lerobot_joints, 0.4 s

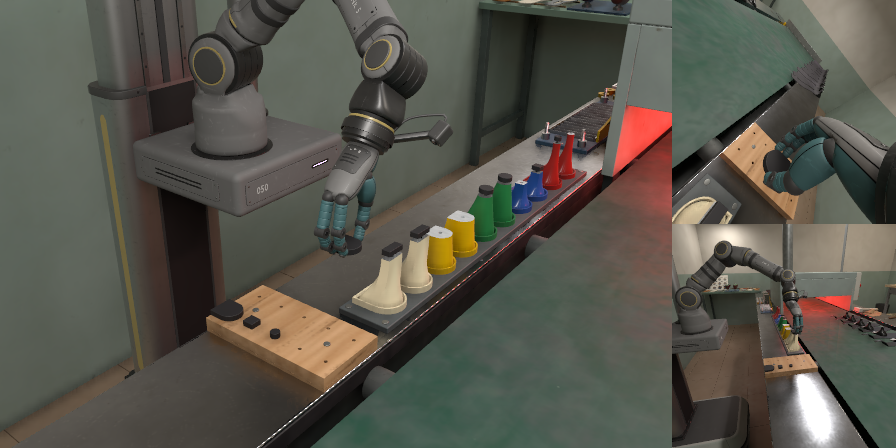R joints -13 41 -42 86 -12 50 78, 513 -236 891, 0 0 -100, 1 -100 0, 28, tips 12 18 104, 20 58 105, 5 60 105. Torso joints 482. Base. Camera 966 -828 1277, -56 70 -44, 78 62 0
{"j1.pos": -13.1, "j2.pos": 40.6, "j3.pos": -41.9, "j4.pos": 85.9, "j5.pos": -11.8, "j6.pos": 49.5, "j7.pos": 78.1, "grip.pos": 35, "thumb_x.pos": 12.4, "thumb_y.pos": 18.3, "thumb_z.pos": 104.3, "index_x.pos": 19.7, "index_y.pos": 58.4, "index_z.pos": 105.3, "middle_x.pos": 5.2, "middle_y.pos": 59.9, "middle_z.pos": 105.3, "t1.pos": 482.5, "forward.pos": 0.0, "left.pos": 0.0, "turn_left.pos": 0.0}

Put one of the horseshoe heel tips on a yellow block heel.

{"j1.pos": -30.2, "j2.pos": 37.1, "j3.pos": -42.9, "j4.pos": 89.8, "j5.pos": -14.4, "j6.pos": 57.6, "j7.pos": 90.5, "grip.pos": 17, "thumb_x.pos": 12.9, "thumb_y.pos": 34.0, "thumb_z.pos": 100.4, "index_x.pos": 18.8, "index_y.pos": 50.7, "index_z.pos": 103.5, "middle_x.pos": 5.1, "middle_y.pos": 51.9, "middle_z.pos": 102.3, "t1.pos": 482.5, "forward.pos": -0.1, "left.pos": -0.1, "turn_left.pos": 0.0}
